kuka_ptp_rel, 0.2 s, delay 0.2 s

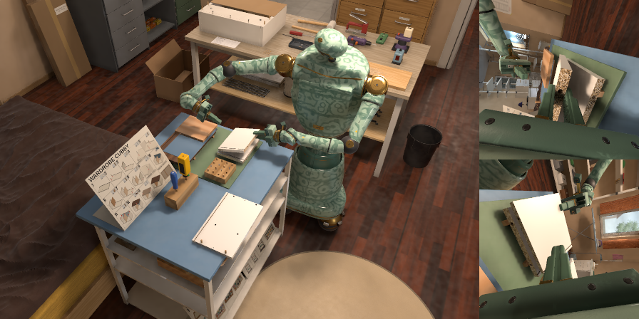R joints 56 78 -65 56 -68 126 110, 406 -482 149, 5 93 -35, 3 35 94, 0. L joints 56 -2 -84 85 73 -24 72, 359 -283 92, -2 -95 -30, 3 30 -95, 15. Torso joints 270. Base. Camera 1967 382 1562, -65 -31 -69, -43 90 0

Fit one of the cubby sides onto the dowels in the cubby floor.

L: PTP_REL {A1 -0.27, A2 0.05, A3 0.27, A4 0.48, A5 -0.86, A6 -0.45, A7 0.85}
L: GRIP(0.0)
